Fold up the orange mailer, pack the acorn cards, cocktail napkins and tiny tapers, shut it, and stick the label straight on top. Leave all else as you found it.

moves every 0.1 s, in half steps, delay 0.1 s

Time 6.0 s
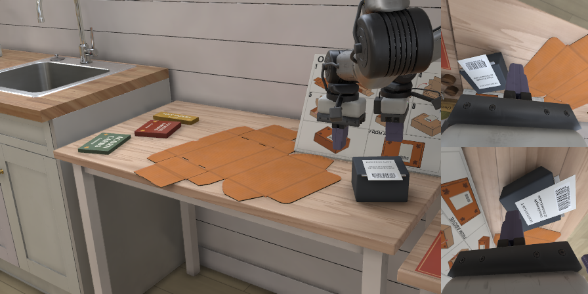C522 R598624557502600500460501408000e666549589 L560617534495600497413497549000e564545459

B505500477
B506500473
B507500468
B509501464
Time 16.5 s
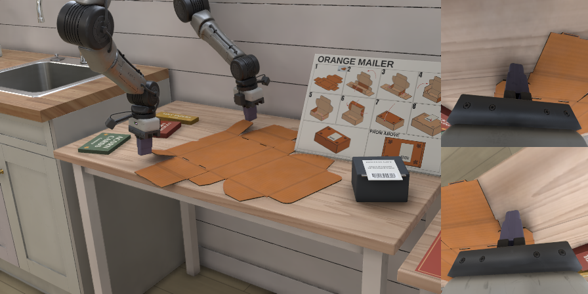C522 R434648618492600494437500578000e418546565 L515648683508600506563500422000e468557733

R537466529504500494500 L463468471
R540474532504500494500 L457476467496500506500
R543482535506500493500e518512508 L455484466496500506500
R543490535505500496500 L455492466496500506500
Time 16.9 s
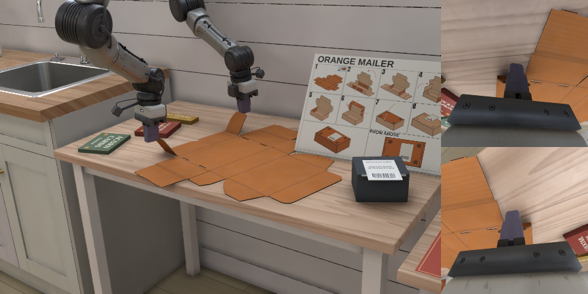C522 R440640623496600496437501578000e418545564 L509640678505600504563500422000e464557735

R546500536505500496500 L454500464496500506500
R544512537505500496500 L453512462495500504500
R544522537502500495500 L454522464495500504500
R541534533501500497500 L459534467
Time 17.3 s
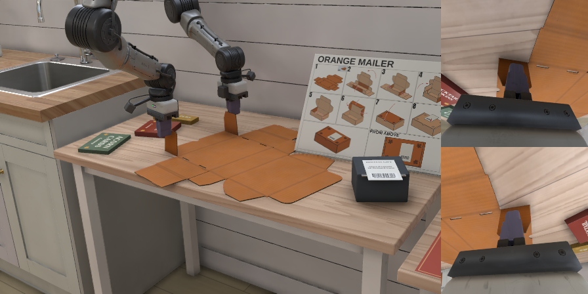C522 R449640630499600499437500578000e423549568 L500640671502600501563500422000e459558732

R537542529 L466542473
R526548518502500499500 L475550480
R515548511 L482548488
R507534506 L493532494
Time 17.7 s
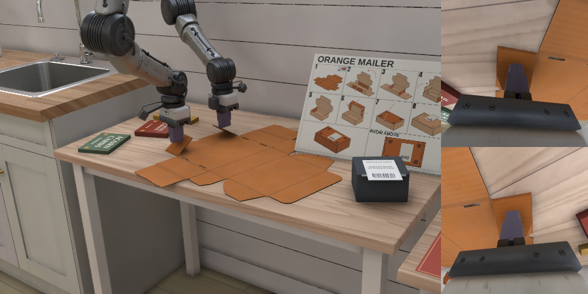C522 R457650637500600500437500578000e430554579 L492650665500600500563500422000e458559723

hold
R498484501 L501486502
R497462499 L503464501
R497446497 L503446501
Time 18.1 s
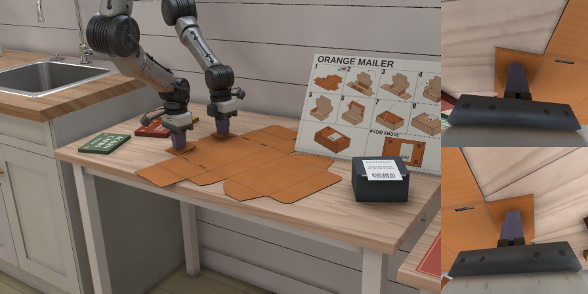C522 R458650637500600500437500578000e429554578 L492650665501600500563500422000e457559724

R497436497 L503436501
R500434500e488488468 L498434501
R503440503500502500540 L499440498500502500536
R503462501500512500540 L512458491498508494500
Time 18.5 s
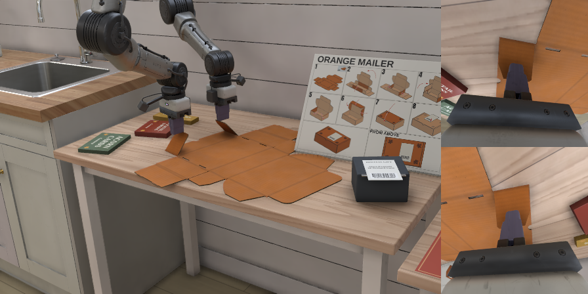C522 R457639637500600500437500578000e426552573 L492639665501600500563500422000e455558729

R499486496500522500540 L529478487493514488500
R494500496498530501540 L542486482490520480500
R494500496500536500538 L550486479489522476500
R495500498500538500500 L551486478488524475500
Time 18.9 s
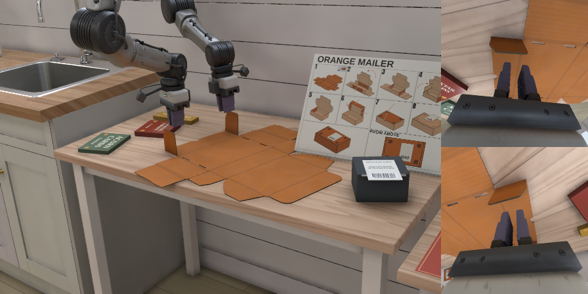C522 R457634637500600500451500587020e421550573 L498632661511599494553489416026e459558732

R494498496500538500500 L553486475486524475500
R497498497500538500500 L551484478487524477500e522498507
R494500496500538500500 L551484478489524476500
R493500494500538500500 L551484476488524475500
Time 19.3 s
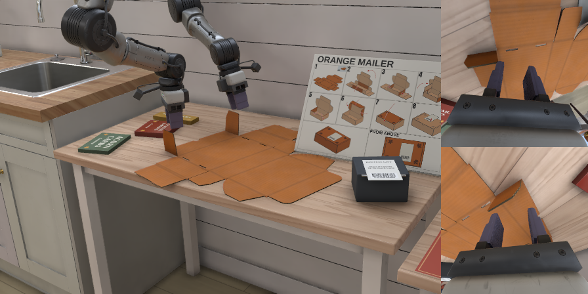C522 R456634636500600500474500597045e417549575 L508630657524596484537476411036e463558734

R494500496500538500500 L551484476488524475500
R496498495500538500500 L551484478489524476500
R494498496500538500500e478492515 L551484476487524477500
R494500496500538500500 L549492477486524475500
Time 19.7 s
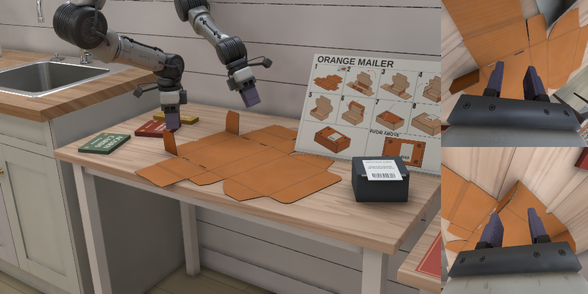C522 R455634635500600500502500600045e411547579 L519626652536588471516463408036e469557735

R494500496500538500500 L548502475488524475500
R494500496500536500500 L546514474489524476500
R494498496499536498500 L546520474487524477500
R496500495499538498500 L546526476486524475500
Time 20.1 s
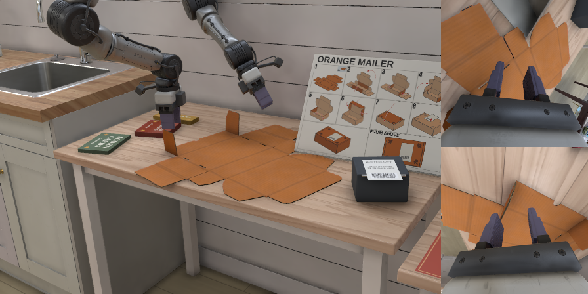C522 R454634634500600501529499596045e406545583 L529626647545578456493454411036e476556734

R494500496500538500500 L544526474488524475500
R493500494500538500500 L543524473488524475500
R493498494500538500500e480490521 L544524474489524476500
R494498496500538500500e483492522 L537522479490520480500
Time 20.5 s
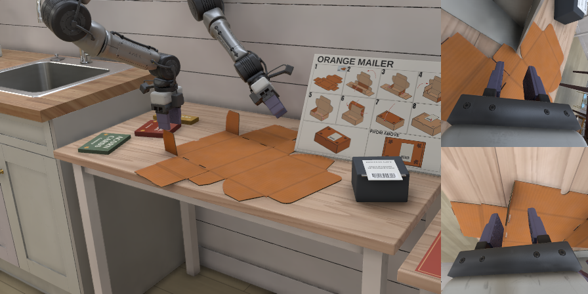C522 R453633633501600500554499584045e400543588 L538632641549565441469450419036e481556727

R496498495500536500500 L528516483492516486500
R495500498500532500500 L513508490495508491500
R496500500500524500500
R498500501500514500500 L498500501500500500500
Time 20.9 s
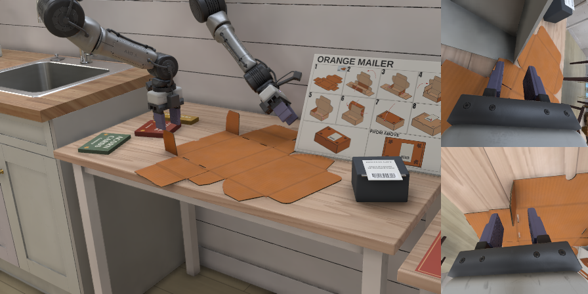C522 R451633632500600500575499566045e396540593 L544635638548555432454450427036e483556717

hold
hold
hold
R500522500500500500485 L517500489500500500484
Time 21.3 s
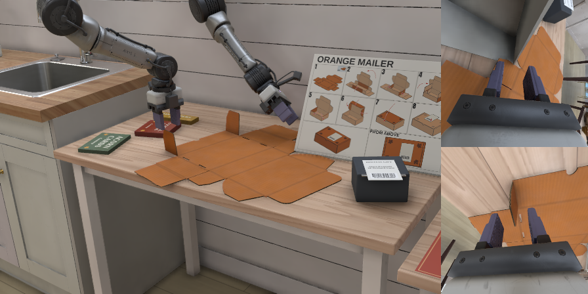C522 R451633632500600500578499563045e396540594 L544635638548556432454450427036e483556717

R503546501500500500476 L536500477500498500500
R506560500 L547498471
R504562500 L543500473
R498558501 L539500479
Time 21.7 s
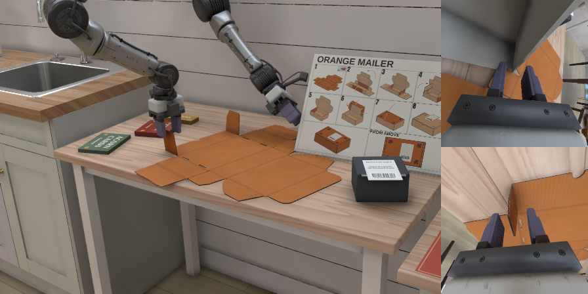C522 R452641632501600500578499563038e399543596 L550635634548555432455450426025e487554710

R500548500e531518507 L535500480
R502528499e520512501 L521500488
R500510500e508506499
hold
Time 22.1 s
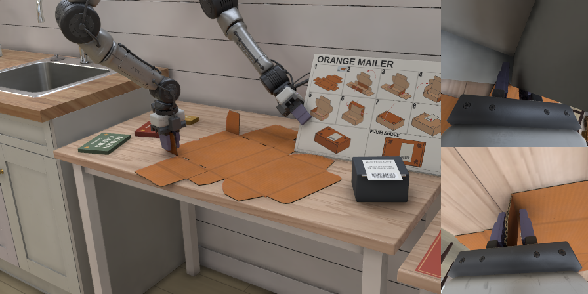C522 R452651632501600500578499563021e405547598 L557635630548555432455450426020e493551701

R496500501500500500480 L498500501500500500480
hold
hold
hold
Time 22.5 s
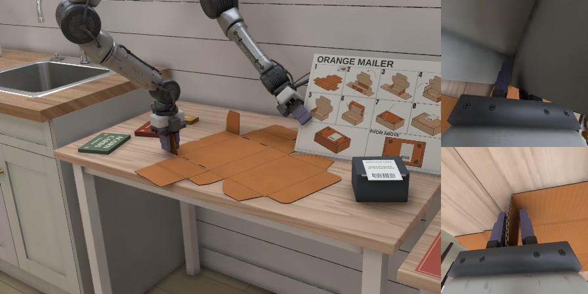C522 R452651632501600500578499563021e405547598 L557635630548556432455450426017e493551701

hold
R493500498499500503500
R491500499
hold
